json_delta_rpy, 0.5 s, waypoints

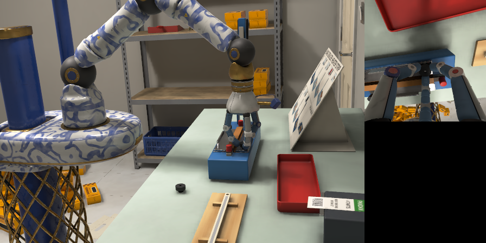R 593 -83 960, 0 0 -100, -62 -78 0, 21, tips 0 -19 146, 16 9 146, -16 10 146. Base. Camera 764 -1236 1367, -28 92 -28, 96 27 -7

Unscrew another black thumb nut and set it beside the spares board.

{"arm": {"position": {"x": 0.0, "y": 0.0, "z": -0.6}, "rotation": {"roll": 0.4, "pitch": -0.3, "yaw": 31.3}, "grip": 0.04, "thumb": {"thumb_x": 0.0, "thumb_y": 8.6, "thumb_z": -3.5}, "index": {"index_x": -11.0, "index_y": -5.7, "index_z": -5.8}, "middle": {"middle_x": 11.0, "middle_y": -7.4, "middle_z": -6.1}}, "base": {"forward": 0.1, "left": 0.2, "turn_left": 0.0}}
